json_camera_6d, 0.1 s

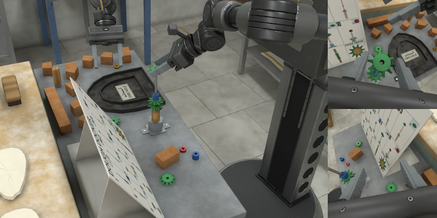R -175 -143 1359, 10 98 -20, -99 8 -12, 66. L -22 -129 1334, -76 40 51, 19 -61 77, 52. Base. Camera 985, 2 -78 -62
{"right": {"position": [-0.175, -0.143, 1.359], "rotation": [0.103, -0.209, -0.973, -0.990, 0.076, -0.122], "gripper": 0.066}, "left": {"position": [-0.022, -0.129, 1.334], "rotation": [-0.619, -0.682, -0.388, 0.190, -0.610, 0.769], "gripper": 0.052}, "base": [0.000, 0.000, 0.000]}

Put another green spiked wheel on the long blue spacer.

{"right": {"position": [-0.175, -0.143, 1.360], "rotation": [0.103, -0.209, -0.973, -0.990, 0.076, -0.121], "gripper": 0.066}, "left": {"position": [-0.023, -0.123, 1.339], "rotation": [-0.619, -0.683, -0.388, 0.190, -0.610, 0.770], "gripper": 0.042}, "base": [0.000, 0.000, 0.000]}
